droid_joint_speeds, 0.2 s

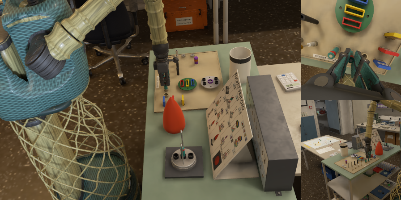R joints 121 -18 23 112 -55 -13 93, 557 74 71, 0 0 -100, -21 -98 0, 14. Torso joints 796. Base. Camera 419 -1479 1349, 2 74 -67, 98 -14 -13

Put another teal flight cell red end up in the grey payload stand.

[0.02, 0.02, 0.03, 0.02, -0.02, -0.03, 0.02, 1.00, 0.004, 0.000, 0.000, 0.00]
